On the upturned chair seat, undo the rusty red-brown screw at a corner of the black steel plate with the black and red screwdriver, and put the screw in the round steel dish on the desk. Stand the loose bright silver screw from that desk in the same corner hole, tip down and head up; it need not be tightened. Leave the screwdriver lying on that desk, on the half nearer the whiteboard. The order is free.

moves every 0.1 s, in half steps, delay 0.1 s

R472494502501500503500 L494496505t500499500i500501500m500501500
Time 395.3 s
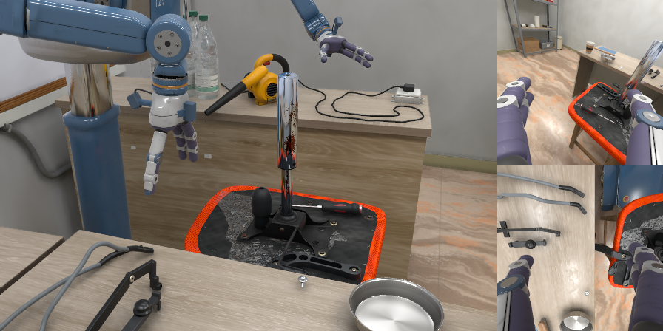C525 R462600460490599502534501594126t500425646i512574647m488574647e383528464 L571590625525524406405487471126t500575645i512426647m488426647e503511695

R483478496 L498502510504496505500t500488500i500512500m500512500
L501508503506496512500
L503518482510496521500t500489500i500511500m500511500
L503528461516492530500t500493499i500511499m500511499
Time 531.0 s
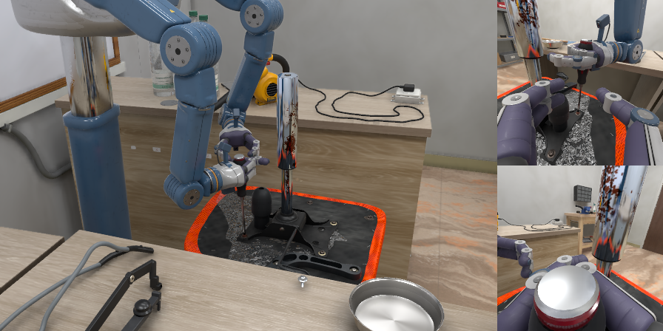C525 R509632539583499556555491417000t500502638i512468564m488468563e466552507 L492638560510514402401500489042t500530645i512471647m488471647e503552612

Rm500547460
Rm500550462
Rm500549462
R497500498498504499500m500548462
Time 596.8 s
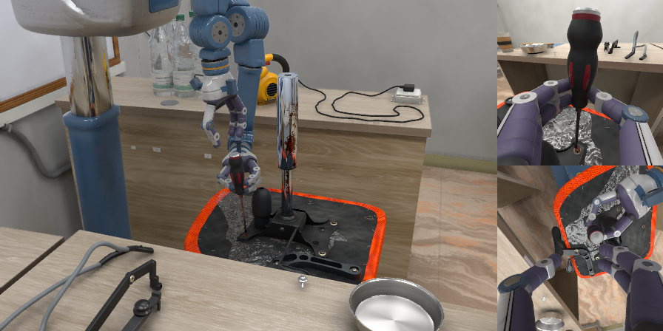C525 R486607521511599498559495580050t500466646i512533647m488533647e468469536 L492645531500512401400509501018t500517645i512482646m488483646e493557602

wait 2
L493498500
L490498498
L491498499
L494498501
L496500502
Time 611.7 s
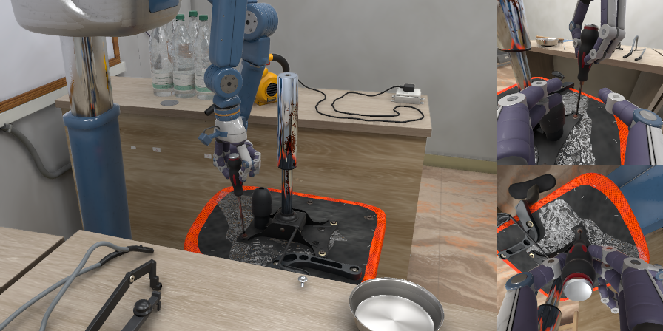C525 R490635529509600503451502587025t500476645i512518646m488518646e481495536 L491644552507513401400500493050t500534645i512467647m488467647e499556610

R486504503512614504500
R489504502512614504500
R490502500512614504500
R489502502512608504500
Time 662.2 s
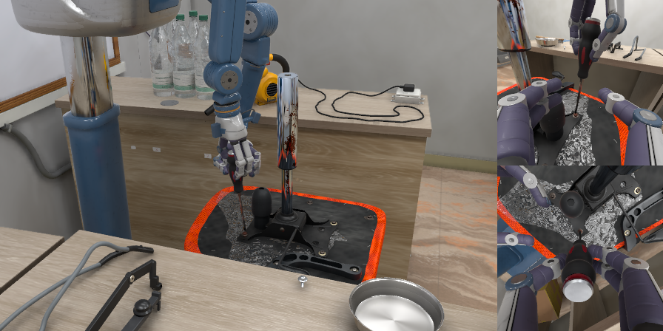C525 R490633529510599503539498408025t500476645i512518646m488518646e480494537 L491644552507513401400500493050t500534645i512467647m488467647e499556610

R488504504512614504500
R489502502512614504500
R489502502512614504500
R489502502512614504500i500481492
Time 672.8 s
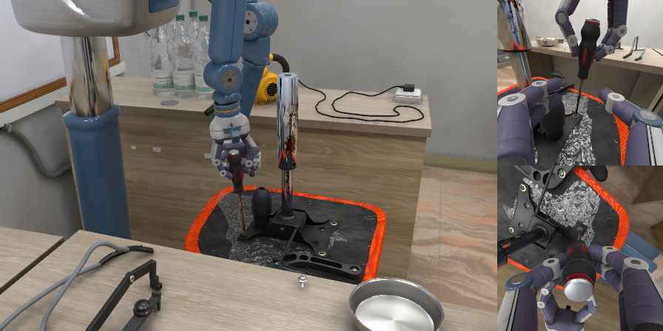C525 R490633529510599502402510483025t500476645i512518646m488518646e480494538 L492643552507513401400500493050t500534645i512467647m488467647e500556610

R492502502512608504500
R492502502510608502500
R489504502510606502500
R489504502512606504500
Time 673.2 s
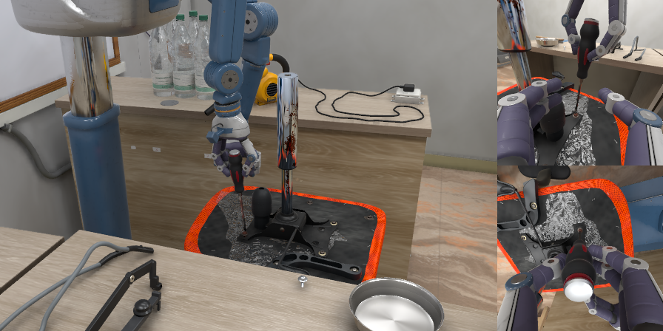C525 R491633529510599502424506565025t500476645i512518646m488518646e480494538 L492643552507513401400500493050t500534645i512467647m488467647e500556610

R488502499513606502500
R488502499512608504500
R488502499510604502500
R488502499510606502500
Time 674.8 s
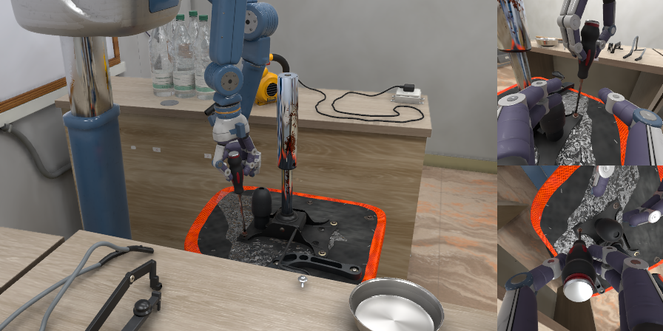C525 R491633528510599502576491565025t500476645i512518646m488518646e480494536 L491643552507513401400500493050t500534645i512467647m488467647e500556610

R487502505
R487502505
R488504506
hold
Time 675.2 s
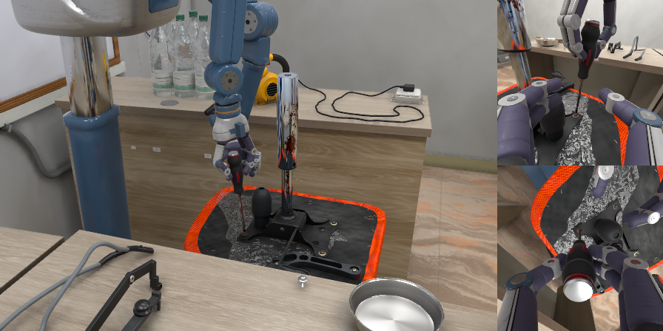C525 R491633529510599502575491565025t500476645i512518646m488518646e480494537 L492643552507513401400500493050t500534645i512467647m488467647e500556610

R488506504
R487508501
R489508502
R489508502
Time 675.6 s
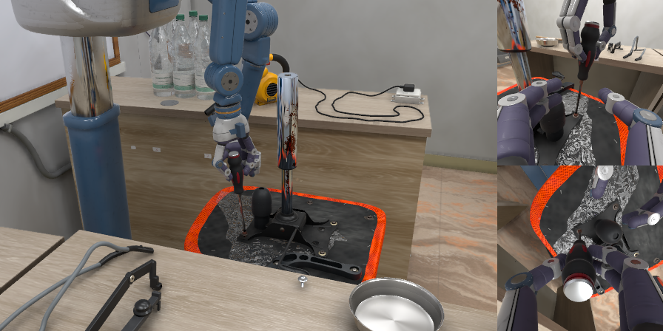C525 R491634529510599502575491565025t500476645i512518646m488518646e481495537 L492643552507513401400500493050t500534645i512467647m488467647e500556610

R489502502 L499496502
hold
hold
hold
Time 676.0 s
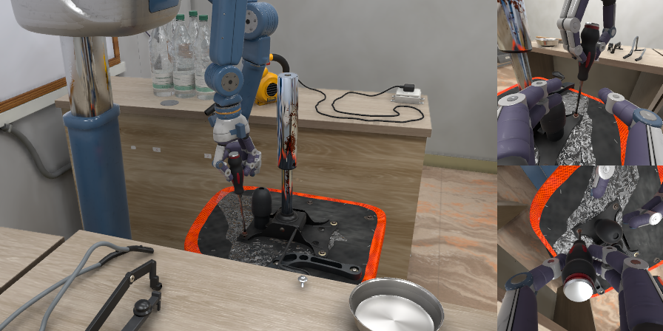C525 R491634529510599502575491565025t500476645i512518646m488518646e481495537 L492643552507513401400500493050t500534645i512467647m488467647e500556610

R486502503
hold
hold
R488504504
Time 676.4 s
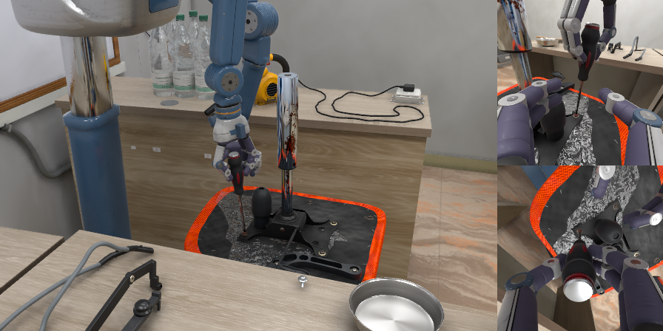C525 R491634529510599502575491565025t500476645i512518646m488518646e481495537 L492643552507513401400500493050t500534645i512467647m488467647e500556610

R489506502501498498500
R489506502500480500500
R488506504497456498500
R488504504492426497500
R488504504492402497500
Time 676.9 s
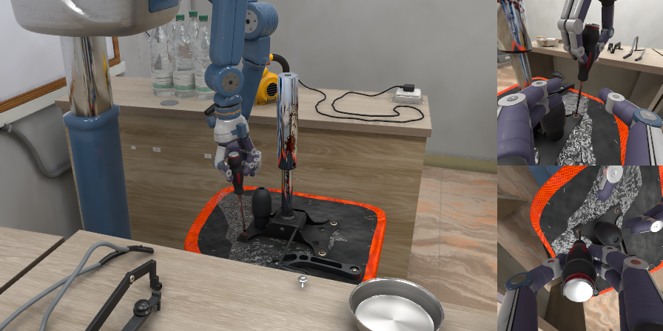C525 R491634529510599502560492579025t500476645i512518646m488518646e481495537 L492643552507513401400500493050t500534645i512467647m488467647e500556610

R489506505490390498500
R488504504491386496500
R487504505491386496500
R488506504491386496500
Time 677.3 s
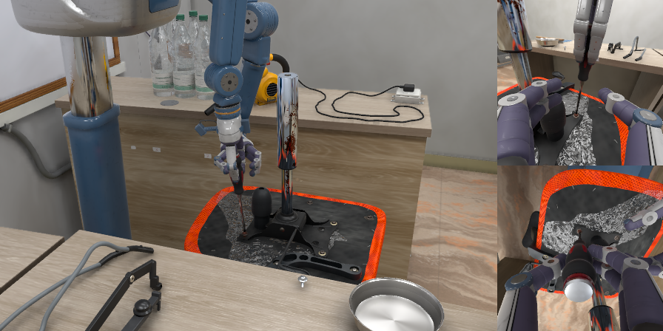C525 R490634530510599503488498599025t500476645i512518646m488518646e481495537 L492643552507513401400500493050t500534645i512467647m488467647e500556610

R486506503488386496500
R486504503488388496500
R488504504490386498500
R489506502491388496500
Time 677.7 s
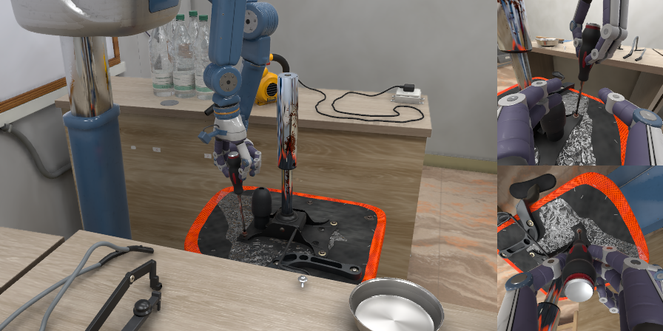C525 R490634530510599502427506568025t500476645i512518646m488518646e481495538 L492643552507513401400500493050t500534645i512467647m488467647e500556610

R487504501491388496500
R487504501490392498500
R489506502492410497500
R489504502494434498500
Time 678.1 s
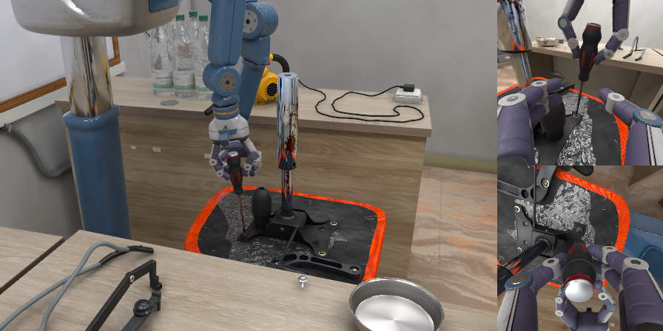C525 R490634529510599502401510487025t500476645i512518646m488518646e481495537 L492643552507513401400500493050t500534645i512467647m488467647e500556610

R489504502498464499500
hold
hold
R489506502500500500500
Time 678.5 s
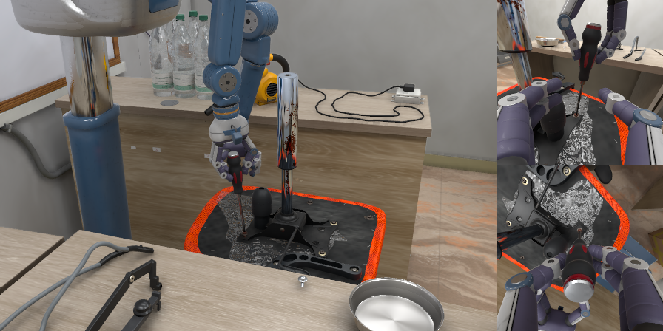C525 R490634529510599503407510465025t500476645i512518646m488518646e481495537 L492643552507513401400500493050t500534645i512467647m488467647e500556610

hold
hold
R489504502501498498500
R489504502500480500500
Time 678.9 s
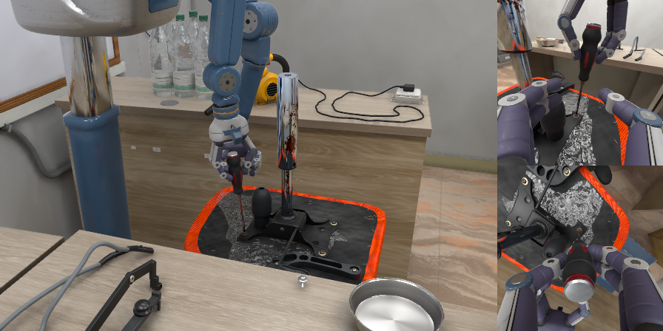C525 R490634529510599502407510465025t500476645i512518646m488518646e481495537 L492643552507513401400500493050t500534645i512467647m488467647e500556610

R490506500498456499500
R490504500494430498500
R490504500492412497500
R490504500491400496500
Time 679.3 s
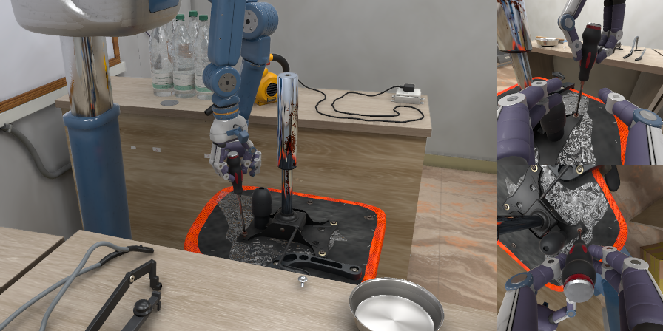C525 R490634529510599503426509433025t500476645i512518646m488518646e481495537 L492643552507513401400500493050t500534645i512467647m488467647e500556610

R490504500491396496500
R489506502491398496500
R490506500490398498500
R490504500490398498500
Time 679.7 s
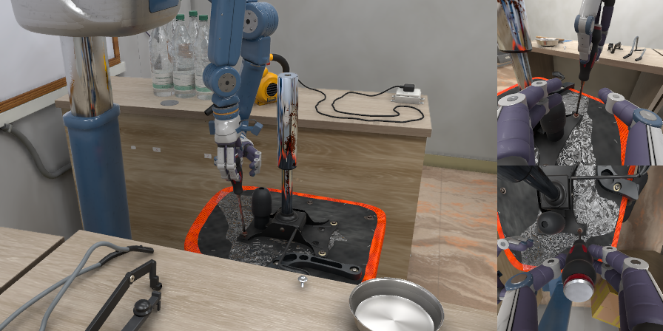C525 R490634529510599503480505402025t500476645i512518646m488518646e481495536 L492643552507513401400500493050t500534645i512467647m488467647e500556610

R492504502492398497500
R493504503492398497500
R492504502491398496500
R491506503491396496500
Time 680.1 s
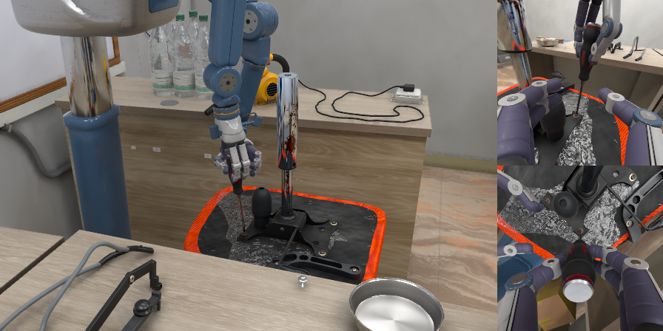C525 R490634529510599503558496419025t500476645i512518646m488518646e480495536 L492643552507513401400500493050t500534645i512467647m488467647e500556610

R491506503491398496500
R491504503490398498500
R491504503491402499500
R491504503494416498500
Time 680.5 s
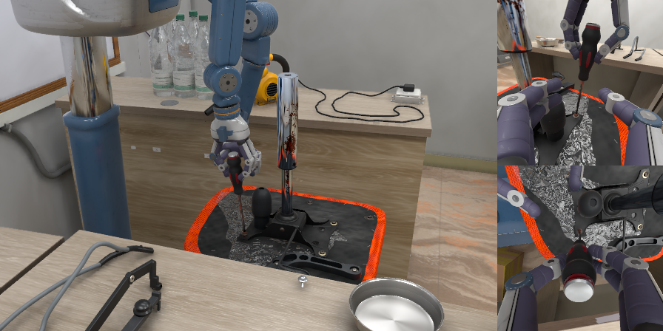C525 R490634529510599502597491478025t500476645i512518646m488518646e481495537 L492643552507513401400500493050t500534645i512467647m488467647e500556610

R489504502495438497500
R488504504497466498500
R488504504
hold
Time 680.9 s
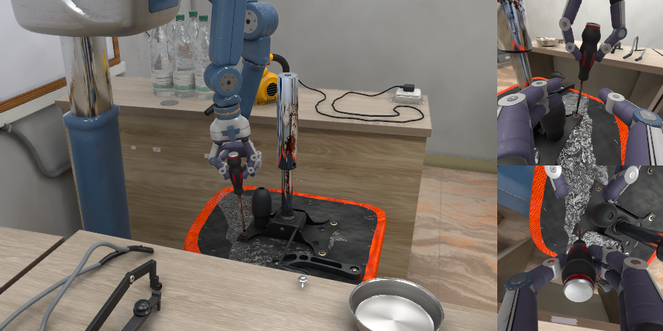C525 R490634529510599502598490515025t500476645i512518646m488518646e481495537 L492643552507513401400500493050t500534645i512467647m488467647e500556610

R489504502502500501500
hold
hold
R487500501501506498500
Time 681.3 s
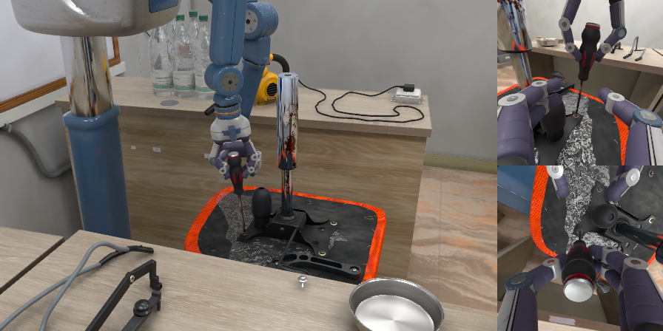C525 R491634529510600503598490516025t500476645i512518646m488518646e480495537 L492643552507513401400500493050t500534645i512467647m488467647e500556610

R486496503503514499500
R486496503504524501500
R487498501504538501500
R487500501506566502500
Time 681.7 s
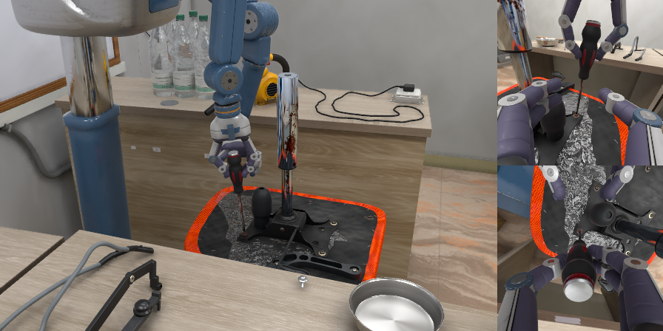C525 R491633529510599503599490507025t500476645i512518646m488518646e480494537 L492643552507513401400500493050t500534645i512467647m488467647e500556610

R486502503510590502500
R486502503510604502500
R484504501510604502500
R486504503510606502500
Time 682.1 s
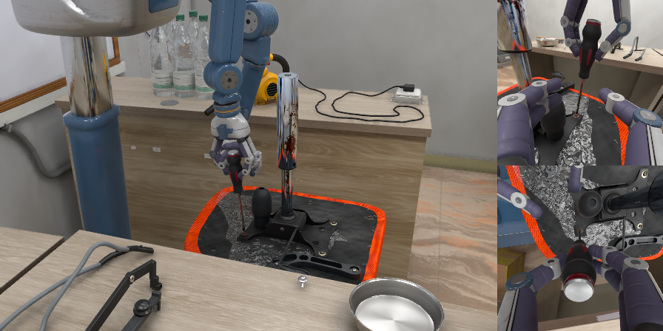C525 R490633529510600502582493443025t500476645i512518646m488518646e480493537 L492643552507513401400500493050t500534645i512467647m488467647e500556610

R486502503513604502500
R486502503513606502500
R486502503510606502500
R488504504510604502500
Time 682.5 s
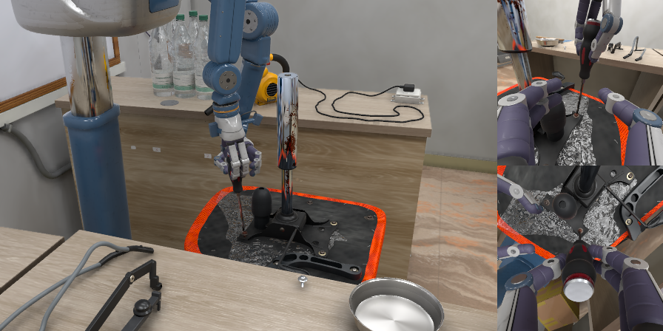C525 R490633529510599503521501402025t500476645i512518646m488518646e480494536 L492643552507513401400500493050t500534645i512467647m488467647e500556610

R489502505510606502500
R488502504512608504500
R488502504512604504500
R488502504510606502500
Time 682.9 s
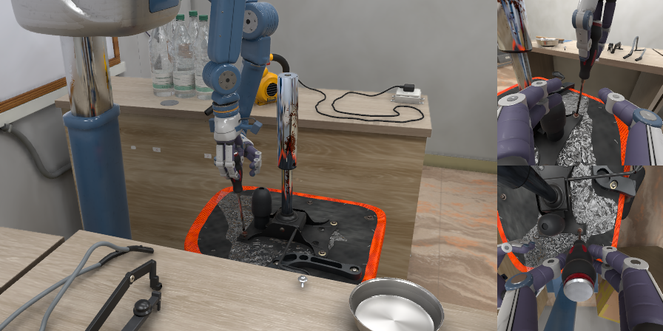C525 R490633529510599502457506410025t500476645i512518646m488518646e480494537 L492643552507513401400500493050t500534645i512467647m488467647e500556610

R489502505510606502500
R489502505510606502500
R489502505513606502500
R489502505513606502500
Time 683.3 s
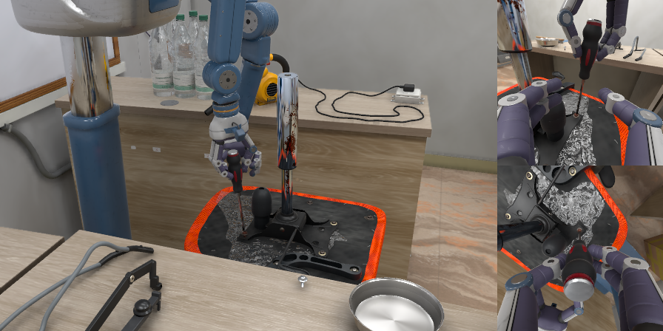C525 R490633529510600502404510474025t500476645i512518646m488518646e480494538 L492643552507513401400500493050t500534645i512467647m488467647e500556610

R491502503512604504500
R491502503510606502500
R491502503510604502500
R491502503512606504500
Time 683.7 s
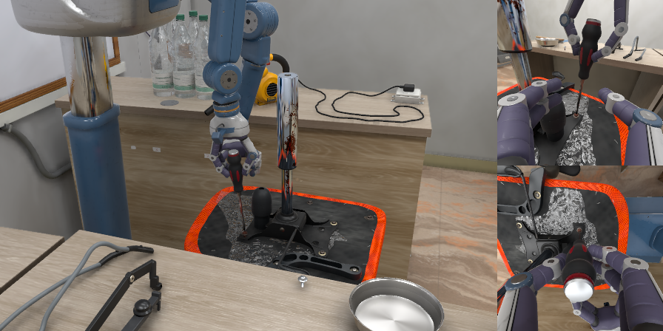C525 R490633530510599502412508548025t500476645i512518646m488518646e480493538 L492643552507513401400500493050t500534645i512467647m488467647e500556610

R492502502512606504500
R490504500512608504500
R489504502510606502500
R489502502510604502500
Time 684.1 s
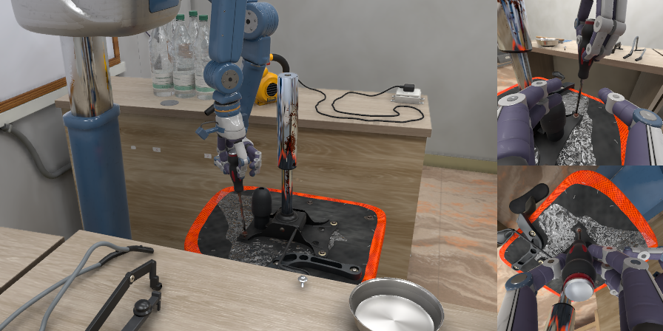C525 R490633530510600503469500595025t500476645i512518646m488518646e480494538 L492643552507513401400500493050t500534645i512467647m488467647e500556610

R489502502510604502500
R487502501512604504500
R487504501513604502500
R488504499509580501500
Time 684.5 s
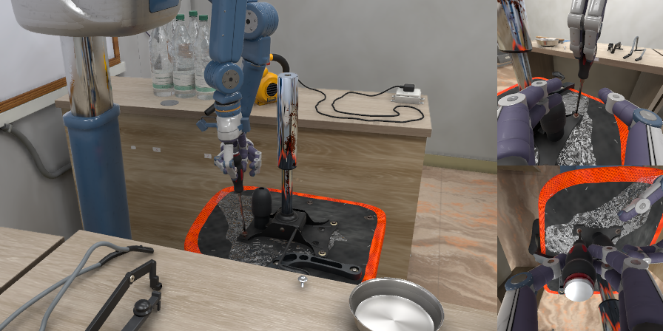C525 R491633529509600503542494590025t500476645i512518646m488518646e480493538 L492643552507513401400500493050t500534645i512467647m488467647e500556610

R487504501506554502500
R489504502504534501500
R488504504503520499500
R486504503
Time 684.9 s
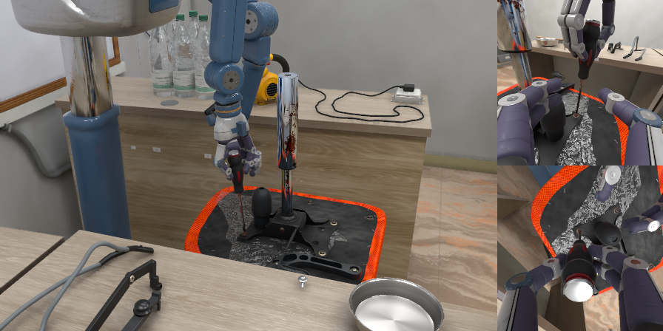C525 R491633529510599503572491569025t500476645i512518646m488518646e480494537 L492643552507513401400500493050t500534645i512467647m488467647e500556610

hold
hold
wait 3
R489504502
R489506502
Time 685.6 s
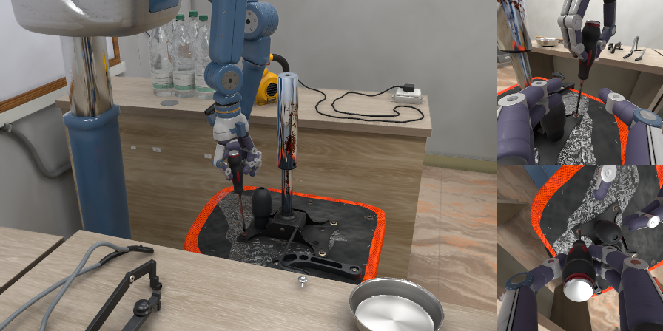C525 R491633529510599503573491568025t500476645i512518646m488518646e480494537 L492643552507513401400500493050t500534645i512467647m488467647e500556610

R489508502500502500500
R486508503
R486508503
R489502502 L499496502
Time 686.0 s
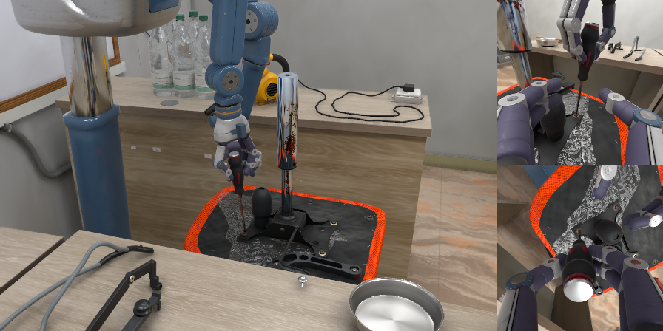C525 R491634529510600502574491567025t500476645i512518646m488518646e481495537 L492643552507513401400500493050t500534645i512467647m488467647e500556610

R489502502
hold
hold
hold
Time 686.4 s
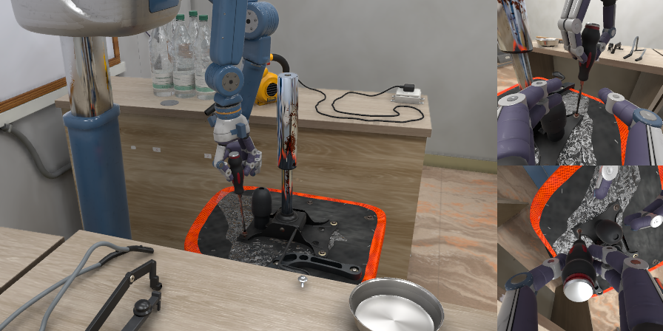C525 R491634529510600502574491567025t500476645i512518646m488518646e481494537 L492643552507513401400500493050t500534645i512467647m488467647e500555610

hold
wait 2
R486504503501498498500
R488506504501480498500
R488506504498458499500
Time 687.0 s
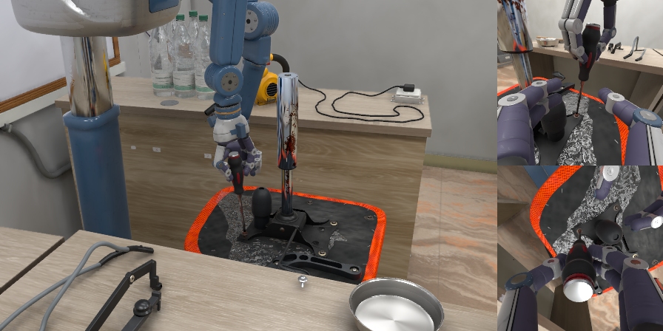C525 R491634529510599502573491568025t500476645i512518646m488518646e481495537 L492643552507513401400500493050t500534645i512467647m488467647e500555610

R491506503494430498500
R488506504491406496500
R488506504491394496500
R488506504491394496500
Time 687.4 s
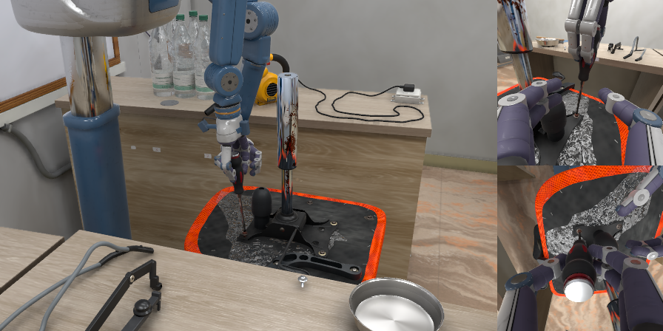C525 R490634529510599503519495598025t500476645i512518646m488518646e481495537 L492643552507513401400500493050t500534645i512467647m488467647e500555610

R488504504490392498500
R488504504490392498500
R489504505491392496500
R488506504491392496500
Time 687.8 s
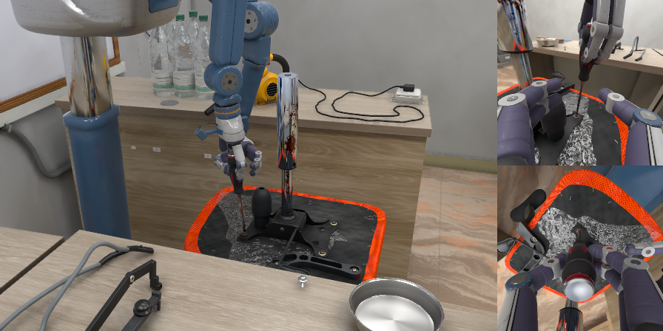C525 R490634530510599503445503584025t500476645i512518646m488518646e481495538 L492643552507513401400500493050t500534645i512467647m488467647e500556610

R486506503491392496500
R486506503491394496500
R487506501490392498500
R487504501490392498500
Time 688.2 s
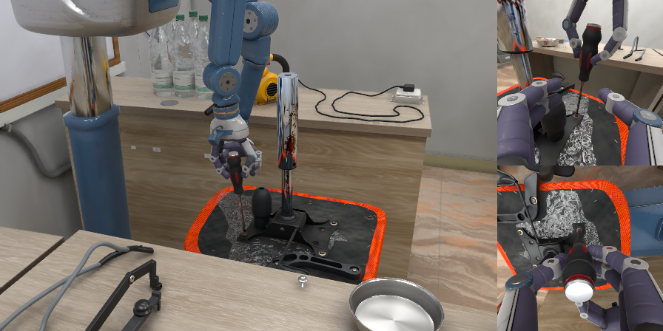C525 R490634530510599502403509522025t500476645i512518646m488518646e481495538 L492643552507513401400500493050t500534645i512467647m488467647e500555610

R490504500491394496500
R490506500491392496500
R488506499490392498500
R490506500490392498500
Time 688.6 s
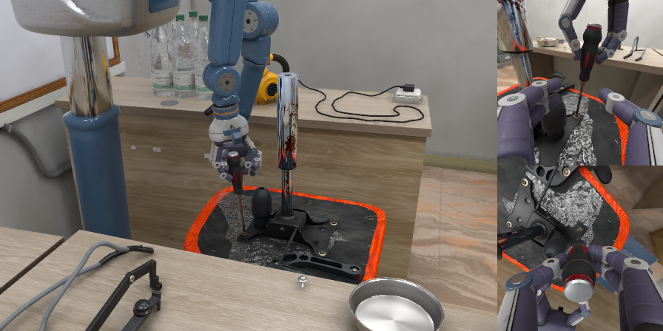C525 R490634529510599503410510457025t500476645i512518646m488518646e481495537 L492643552507513401400500493050t500534645i512467647m488467647e500555610

R490504500490392498500
R490504500491392496500
R490506500491392496500
R490506500490392498500
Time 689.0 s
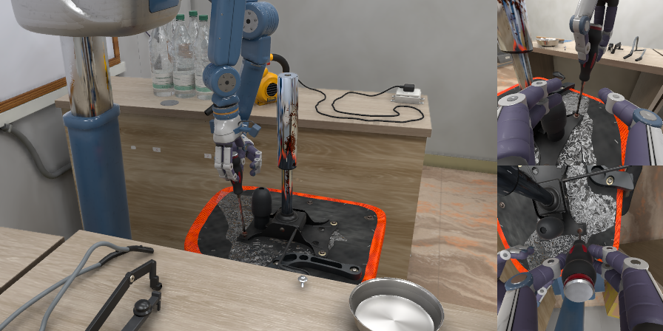C525 R490634529510599502474505404025t500476645i512518646m488518646e480495536 L492643552507513401400500493050t500534645i512467647m488467647e500555610

R492504502490392498500
R492504502490392498500
R492504502492394497500
R492504502492392497500
